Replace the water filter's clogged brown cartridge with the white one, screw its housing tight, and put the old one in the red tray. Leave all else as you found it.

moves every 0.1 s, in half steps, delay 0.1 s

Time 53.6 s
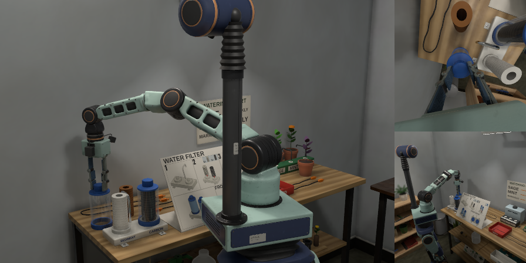C513 R401652664500600501591500459041e481568631

hold
hold
R505470493500480500500
R511438488500458500500
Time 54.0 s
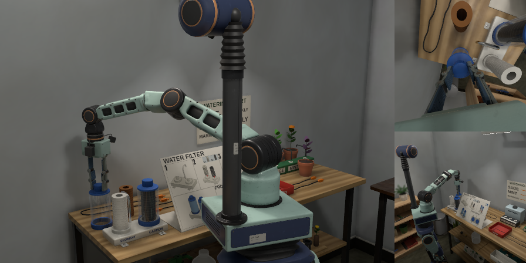C513 R401652664500600501592500461040e481568631

R519408482500442500500
R522396477497430500500
R521386475497424500500e532450498
R521390475499426498500e526458494
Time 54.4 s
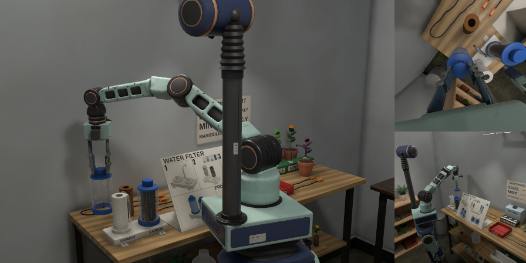C513 R405632660500600500600500507040e487557631

R521394478499428498500
R520404476499432498500
R527416470500432500500
R537436460500432500500
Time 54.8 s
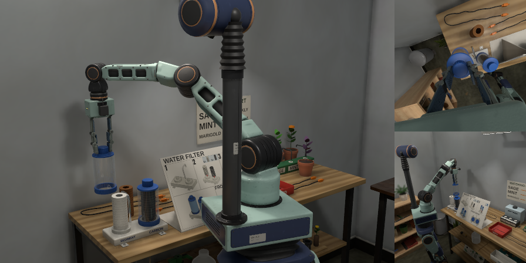C513 R411607653500600501578500563040e495545628

R545462451499436498500
R550484444499442498500
R550510447497448500500
R543530455497454500500
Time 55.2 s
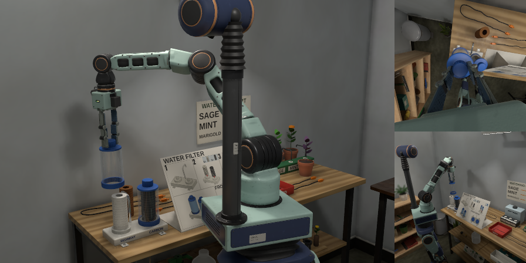C513 R421603642499600501543499590040e508534627

R527554470499472498500
R511572486499492498500
R503590495e496524527
R501602502
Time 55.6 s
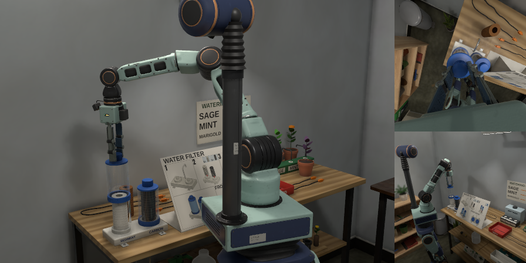C513 R425616638500600501531499595040e511533629

R501590502
R502574499
R499552498
R500542500
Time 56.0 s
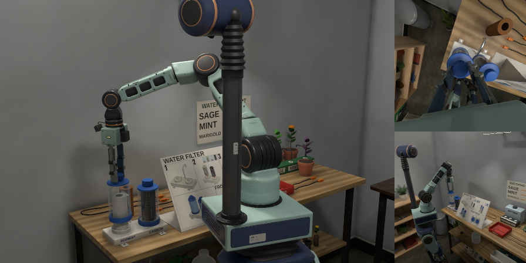C513 R425636638500600500531500595040e509540634

R500522500
hold
hold
hold
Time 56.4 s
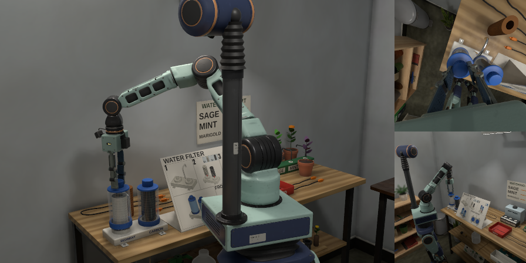C513 R425639638500600500531500595040e508541635

hold
R500500500
R500504500
R500508500
R500508500
R499508498
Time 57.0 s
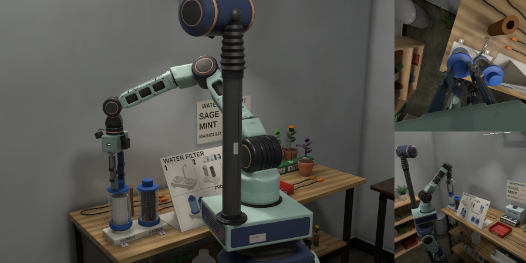C513 R425640638500600500531500595040e508542635

R499506498
R500506500
R501508502
R500506500
